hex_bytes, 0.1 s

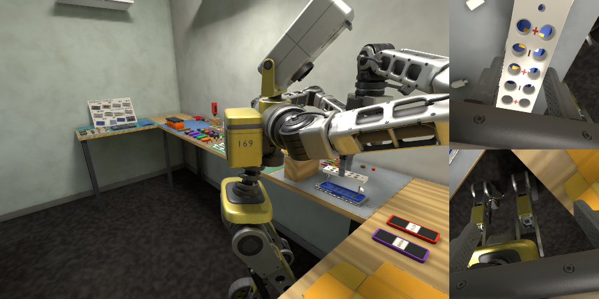R 368 188 580, 0 100 0, 6 0 -100, 110. L 472 395 811, 0 100 0, -76 0 -65, 47. Base. Camera 498, -1 33 94, 100 4 0

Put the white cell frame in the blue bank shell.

80080080080080080000080E81D8348027FD844A95800800800
